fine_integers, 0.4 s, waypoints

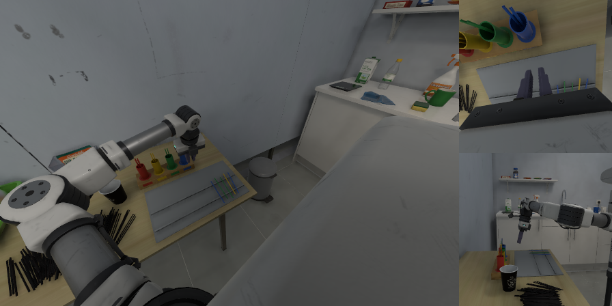R 722 -255 120, 24 -1 -97, -14 -99 -3, 13. Base. Camera 234 -56 570, 58 -50 -64, -66 -75 0
72200,-25510,12010,-30983,2211,-3830,1303,0,0,0

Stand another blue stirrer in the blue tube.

69381,-28011,9123,-31051,2500,1113,1303,-13,7,0
